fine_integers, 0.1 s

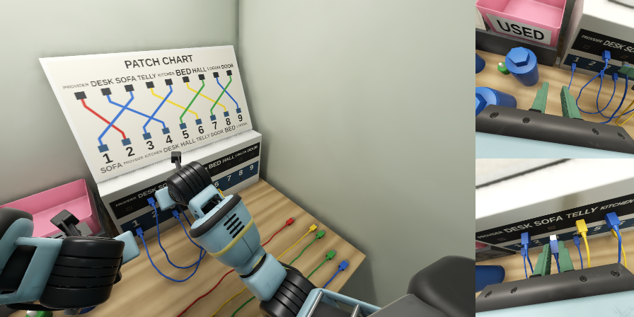R 607 -18 175, 64 19 -74, 28 -96 -1, 15. L 466 133 192, 63 19 -75, 28 -96 -1, 25. Base. Head -22 34. Camera 143 -33 602, 77 -31 -56, -37 -93 0
60682,-1761,17471,-28069,-3891,-10810,1497,46613,13251,19172,-28167,-4002,-10604,2496,0,0,0,-3803,5917

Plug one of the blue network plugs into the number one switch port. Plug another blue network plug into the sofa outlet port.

60873,-1747,17521,-28026,-3885,-10853,0,46570,13240,19192,-28160,-4002,-10601,2496,-10,4,1,-3801,5919
